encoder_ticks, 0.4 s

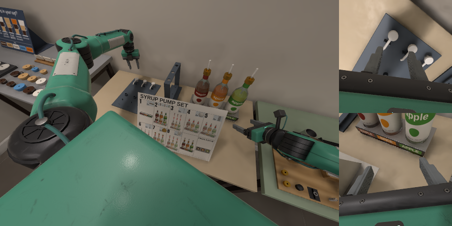R joints 92 46 -120 119 -153 25 -117, 567 -83 171, 49 61 -63, 78 -63 0, 90. L joints 83 62 -98 45 99 -77 21, 618 717 148, 0 -2 -100, 62 -78 1, 48. Torso joints 624. Base. Head 35 54. Camera 115 43 685, 47 33 -82, 57 -82 0
3095,2576,687,3403,304,2327,719,90,2994,2753,928,2565,3173,1169,2288,48,624,0,0,2048,2447,2667

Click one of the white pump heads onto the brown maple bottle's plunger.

3094,2576,688,3403,302,2328,719,90,2918,2717,928,2499,3209,1236,2273,48,625,0,0,2048,2447,2667
